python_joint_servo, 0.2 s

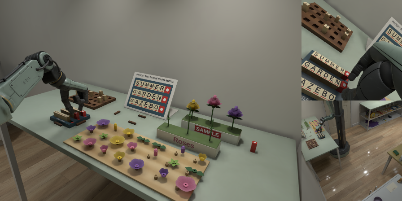R joints -74 -23 128 -21 -73 33, 224 310 69, 3 2 -100, 75 66 4, 10, tips 20 36 149, 21 77 150, 8 52 84, -13 49 75. Torso joints 693. Camera 351 -544 445, 22 90 -38, 97 -23 3
arm.servo_j([-1.300, -0.393, 2.242, -0.369, -1.271, 0.577])
arm.gripper.move(0.010)
arm.move_thumb(0.020, 0.036, 0.149)
arm.move_index(0.021, 0.077, 0.150)
arm.move_middle(0.008, 0.052, 0.084)
arm.move_ring(-0.013, 0.049, 0.075)
torso.move(0.693)

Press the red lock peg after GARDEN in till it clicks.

arm.servo_j([-1.293, -0.384, 2.247, -0.363, -1.297, 0.574])
arm.move_index(0.020, 0.077, 0.150)
arm.move_middle(0.008, 0.053, 0.087)
arm.move_ring(-0.013, 0.049, 0.078)
